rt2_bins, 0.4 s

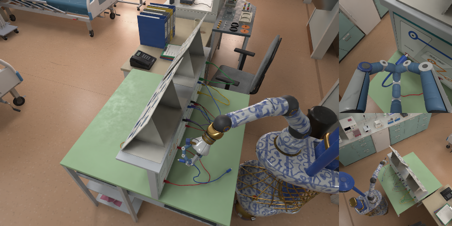R 601 447 301, 44 47 -76, 22 -88 -41, 0, tips 0 -8 132, 6 3 130, -7 7 133. Base. Camera 518 918 1185, 22 -62 -75, -94 -33 0

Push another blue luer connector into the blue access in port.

0 155 141 111 183 94 124 254 128 128 128 128 128 128 128 128 128 128 128 128
